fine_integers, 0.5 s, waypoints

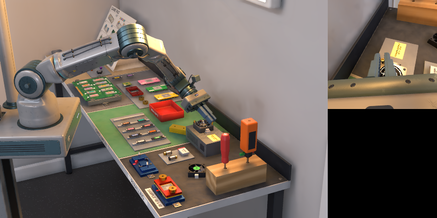R 690 84 102, 60 -56 -57, -68 -73 0, 8. Base. Camera 556 -1690 943, -2 91 -41, 100 1 -3
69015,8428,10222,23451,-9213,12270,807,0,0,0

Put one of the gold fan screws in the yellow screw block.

65572,11198,15510,22715,-10249,11915,522,-5,0,2
